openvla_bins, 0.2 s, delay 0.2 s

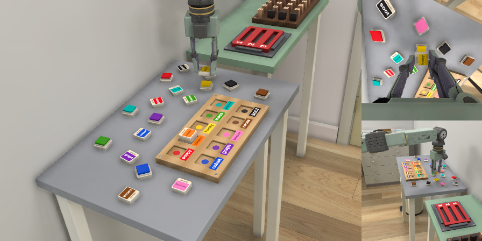R 65 -148 1157, 8 82 57, 98 4 -20, 32. Camera 624, -8 -81 -57

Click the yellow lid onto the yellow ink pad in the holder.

130 137 138 128 128 128 49
